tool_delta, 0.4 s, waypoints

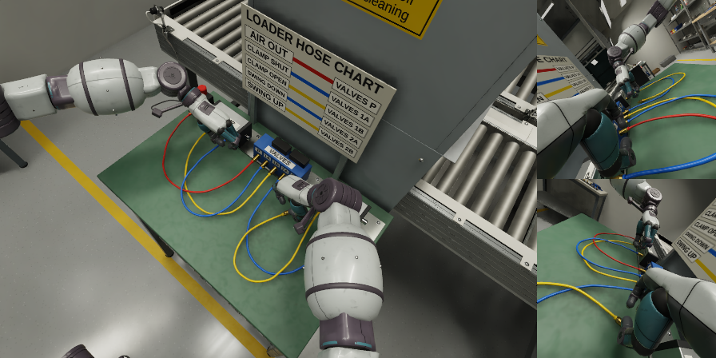R 105 836 396, 0 100 0, -56 0 83, 9, tips 24 38 133, 26 79 135, 9 55 93. L -80 806 588, 37 92 -15, -76 39 51, 9, tips 24 -37 134, 26 -79 135, 9 -54 93. Base. Camera 1746, 5 86 51, 100 -6 0

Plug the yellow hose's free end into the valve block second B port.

R509502541500499521501t500500500i500500500m500500500 L500501501500500500501t500500500i500500500m500500500 B500500500
